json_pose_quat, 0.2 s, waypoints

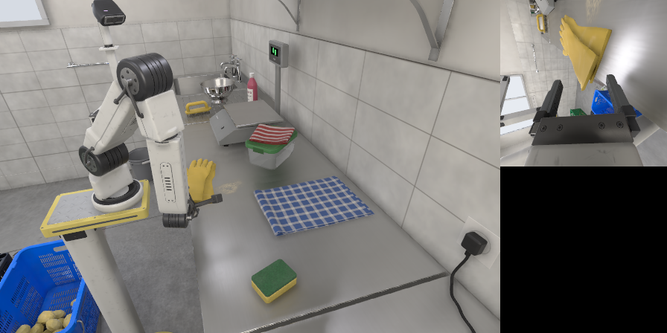R 307 7 958, 21 88 -42, 24 -46 -85, 68. Camera 320 -734 1501, 21 83 -52, 96 -27 -4
{"arm": {"position": [0.307, 0.007, 0.958], "rotation": [0.517, -0.841, -0.047, -0.155], "gripper": 0.068}}

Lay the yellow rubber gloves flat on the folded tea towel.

{"arm": {"position": [0.272, 0.004, 0.948], "rotation": [0.557, -0.813, -0.052, -0.160]}}
